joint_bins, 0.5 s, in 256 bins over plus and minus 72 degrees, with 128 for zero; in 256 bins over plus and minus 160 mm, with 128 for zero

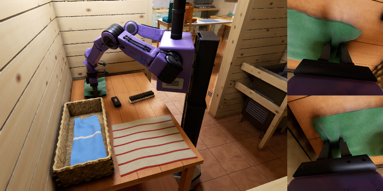R joints 111 -5 16 56 2 -66 12, 626 -117 821, 1 1 -100, -43 90 0, 30. L joints 120 -9 25 76 -8 -55 77, 550 42 821, 1 -1 -100, -44 90 -1, 31. Torso joints 697. Base. Camera 53 939 1418, 15 -83 -54, -98 -18 0

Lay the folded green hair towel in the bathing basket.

135 129 129 134 129 127 129 26 135 129 130 132 130 126 129 36 128 128 128 128
